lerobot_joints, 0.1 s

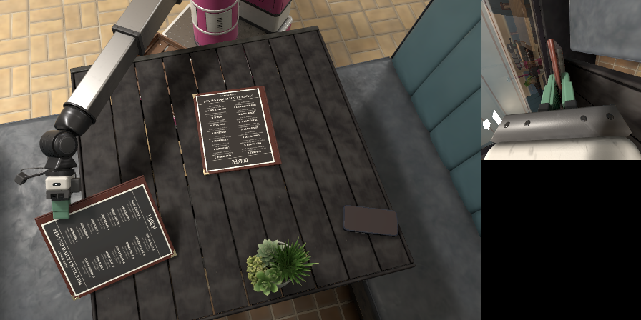R joints -11 93 229 252 31 -38 42, 1075 283 124, 73 47 -49, -29 -44 -85, 8. Camera 1079 806 1144, -35 -19 -92, -53 85 3
{"j1.pos": -11.2, "j2.pos": 92.6, "j3.pos": 229.1, "j4.pos": 251.7, "j5.pos": 30.9, "j6.pos": -38.1, "j7.pos": 41.5, "grip.pos": 8}

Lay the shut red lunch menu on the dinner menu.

{"j1.pos": -11.3, "j2.pos": 93.1, "j3.pos": 227.4, "j4.pos": 250.0, "j5.pos": 30.9, "j6.pos": -38.8, "j7.pos": 41.6, "grip.pos": 0}
